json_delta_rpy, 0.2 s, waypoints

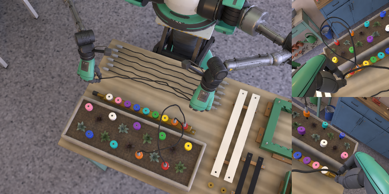R 496 -217 183, -20 15 -97, 98 -1 -21, 0, tips 15 40 125, 16 55 127, 7 45 63, -10 43 57, -22 42 51. L 466 197 237, -20 -15 -97, -98 -1 20, 0, tips 16 -38 125, 17 -54 126, 6 -44 65, -10 -42 58, -21 -41 53. Base. Camera 903 270 1413, -31 -20 -93, -40 92 -7

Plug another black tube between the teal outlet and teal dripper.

{"right": {"position": {"x": 22.8, "y": 3.4, "z": 17.3}, "rotation": {"roll": 8.5, "pitch": 2.2, "yaw": -1.8}, "thumb": {"thumb_x": 0.2, "thumb_y": 10.4, "thumb_z": -3.3}, "index": {"index_x": 2.0, "index_y": -12.2, "index_z": -4.0}, "middle": {"middle_x": 0.0, "middle_y": 0.0, "middle_z": -0.5}, "ring": {"ring_x": -0.1, "ring_y": 0.1, "ring_z": 0.1}, "little": {"little_x": 0.7, "little_y": -0.9, "little_z": 0.6}}, "left": {"position": {"x": 15.8, "y": -12.4, "z": 22.3}, "rotation": {"roll": -8.5, "pitch": 2.2, "yaw": 1.8}, "thumb": {"thumb_x": -0.5, "thumb_y": -10.5, "thumb_z": -3.2}, "index": {"index_x": 1.4, "index_y": 11.0, "index_z": -3.7}, "middle": {"middle_x": 0.0, "middle_y": 0.0, "middle_z": -0.1}, "ring": {"ring_x": -0.2, "ring_y": -0.3, "ring_z": -0.3}, "little": {"little_x": 0.5, "little_y": 0.0, "little_z": -0.1}}, "base": {"forward": -0.1, "left": 0.0, "turn_left": 0.0}}
